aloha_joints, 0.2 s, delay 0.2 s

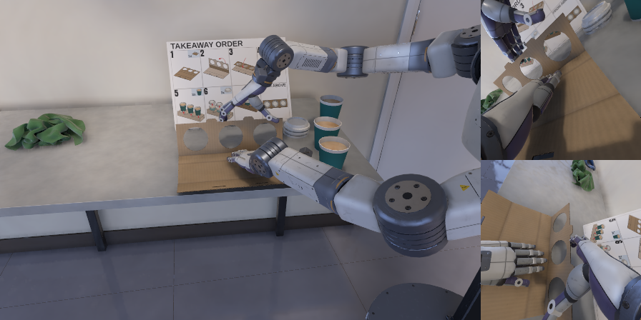R joints 61 52 -53 96 53 -88 52, 597 -323 849, -18 7 -98, 93 -31 -20, 96, tips 15 -36 106, 19 132 105, 4 130 108, -13 131 104, -31 125 83. L joints 65 -4 -83 54 85 -35 -27, 587 -216 726, 7 -21 -97, -28 93 -22, 30, tips 56 -104 75, 27 -143 98, 4 -154 102, -18 -145 97, -39 -121 88. Torso joints 585. Base. Camera 640 563 1279, -2 -85 -52, -100 2 0
[1.132, -0.062, -1.451, 0.945, 1.486, -0.607, -0.473, 0.31, 0.056, -0.104, 0.075, 0.027, -0.143, 0.098, 0.004, -0.154, 0.102, -0.018, -0.145, 0.097, -0.039, -0.121, 0.088, 1.060, 0.915, -0.932, 1.670, 0.928, -1.536, 0.908, 1.00, 0.015, -0.036, 0.106, 0.019, 0.132, 0.105, 0.004, 0.130, 0.108, -0.013, 0.131, 0.104, -0.031, 0.125, 0.083, 0.585, 0.000, 0.000, 0.000]

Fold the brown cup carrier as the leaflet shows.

[1.140, -0.087, -1.465, 0.902, 1.489, -0.647, -0.473, 0.16, 0.055, -0.104, 0.075, 0.028, -0.145, 0.094, 0.006, -0.136, 0.118, -0.018, -0.144, 0.098, -0.040, -0.123, 0.085, 1.060, 0.900, -0.931, 1.666, 0.932, -1.547, 0.901, 1.00, 0.015, -0.036, 0.107, 0.024, 0.128, 0.108, 0.004, 0.130, 0.109, -0.013, 0.131, 0.104, -0.031, 0.125, 0.084, 0.585, 0.000, 0.000, 0.000]
